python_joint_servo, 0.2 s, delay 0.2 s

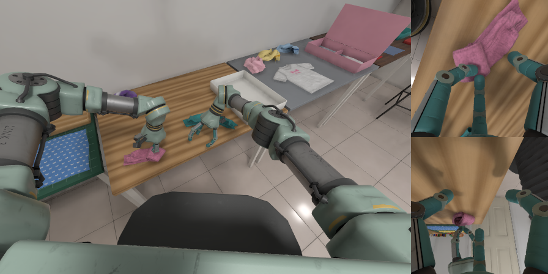R joints 71 -3 -83 27 -101 99 -12, 554 57 837, -34 46 -82, -94 -18 29, 89, tips 0 -53 147, 46 26 146, -46 26 147. L joints 91 34 -119 100 -129 94 133, 484 263 848, -1 30 -95, -4 95 30, 36, tips 0 56 147, 10 -6 147, -10 -6 147. Torso joints 395. Base. Head 3 52. Camera 103 5 1423, 62 3 -79, 5 -100 0
right.servo_j([1.241, -0.057, -1.455, 0.472, -1.757, 1.722, -0.209])
right.gripper.move(0.089)
right.move_thumb(0.000, -0.053, 0.147)
right.move_index(0.046, 0.026, 0.146)
right.move_middle(-0.046, 0.026, 0.147)
left.servo_j([1.584, 0.599, -2.077, 1.738, -2.256, 1.635, 2.323])
left.gripper.move(0.036)
left.move_thumb(0.000, 0.056, 0.147)
left.move_index(0.010, -0.006, 0.147)
left.move_middle(-0.010, -0.006, 0.147)
torso.move(0.395)
base.move(0.000, 0.000, 0.000)
head.move(0.049, 0.900)

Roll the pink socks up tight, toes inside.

right.gripper.move(0.090)
right.move_index(0.046, 0.027, 0.146)
right.move_middle(-0.046, 0.027, 0.147)
left.servo_j([1.555, 0.560, -2.052, 1.721, -2.251, 1.628, 2.351])
left.gripper.move(0.037)
